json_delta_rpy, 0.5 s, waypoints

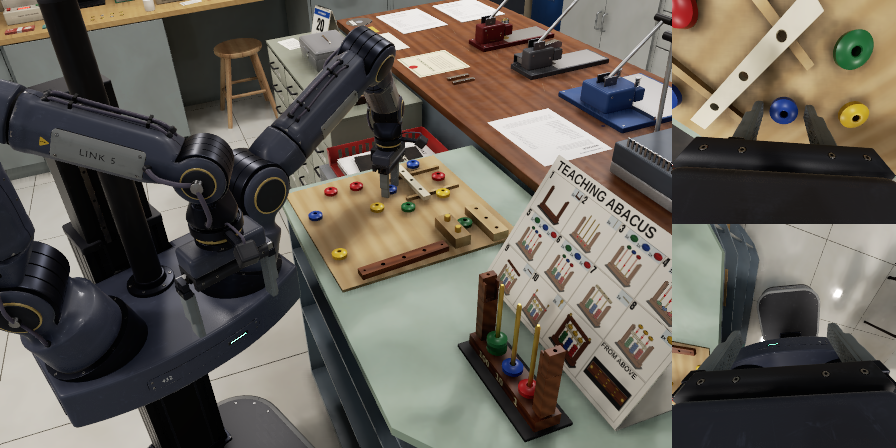R 308 16 1040, 0 0 -100, 0 -100 0, 110. L -98 686 765, 0 0 -100, 41 -91 0, 52. Base. Camera 927 -244 1613, -67 48 -57, 63 77 -9

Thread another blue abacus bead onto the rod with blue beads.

{"right": {"position": {"x": -0.1, "y": -0.3, "z": -0.1}}, "left": {"position": {"x": -0.5, "y": 0.1, "z": -2.9}, "rotation": {"roll": 0.4, "pitch": -0.3, "yaw": 0.1}, "grip": 0.00}}
